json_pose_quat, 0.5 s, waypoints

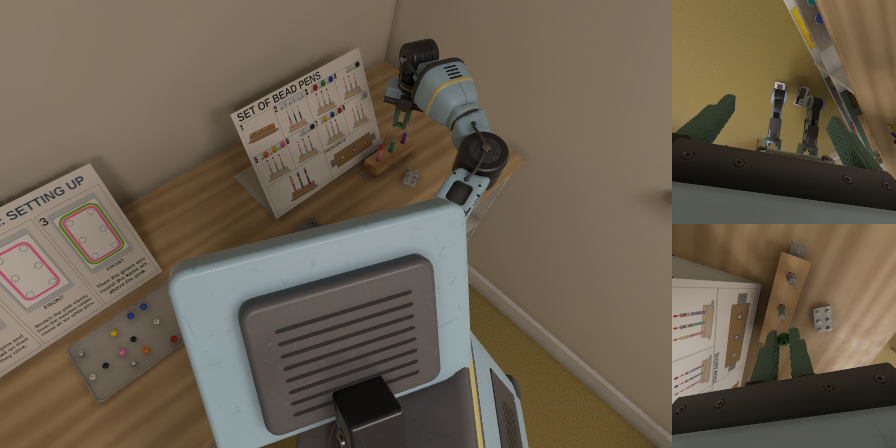R 20 -811 937, 0 0 -100, -97 23 0, 14. L 340 135 1044, 0 0 -100, 0 -100 0, 110. Base. Camera 217 66 1741, -4 -55 -83, -100 -5 8
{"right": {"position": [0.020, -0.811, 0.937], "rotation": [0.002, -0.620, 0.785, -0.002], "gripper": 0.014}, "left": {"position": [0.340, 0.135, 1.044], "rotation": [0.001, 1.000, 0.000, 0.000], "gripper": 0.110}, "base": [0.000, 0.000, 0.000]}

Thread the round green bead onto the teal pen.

{"right": {"position": [0.022, -0.815, 0.885], "rotation": [0.002, -0.620, 0.784, -0.001], "gripper": 0.000}}
